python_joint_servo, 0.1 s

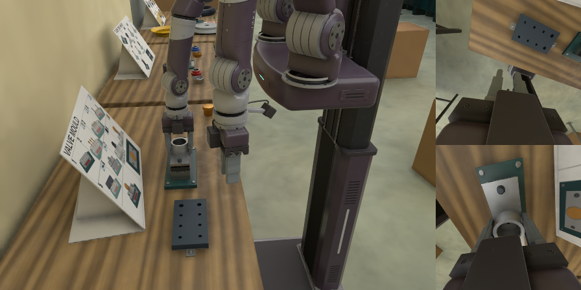R joints -30 51 34 81 -1 13 -58, 394 5 78, 1 0 -100, 100 -1 1, 58. L joints 38 19 28 125 2 8 -31, 270 354 220, 0 -1 -100, 17 -99 1, 26. Torso joints 853. Base. Camera 337 967 658, -6 -86 -51, -100 8 -2
right.servo_j([-0.527, 0.885, 0.596, 1.422, -0.012, 0.229, -1.021])
right.gripper.move(0.058)
left.servo_j([0.671, 0.337, 0.494, 2.173, 0.036, 0.139, -0.537])
left.gripper.move(0.026)
torso.move(0.853)
base.move(0.000, 0.000, 0.000)

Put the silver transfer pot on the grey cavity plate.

right.servo_j([-0.527, 0.892, 0.598, 1.418, -0.012, 0.224, -1.020])
right.gripper.move(0.048)
left.servo_j([0.672, 0.337, 0.494, 2.174, 0.037, 0.138, -0.539])
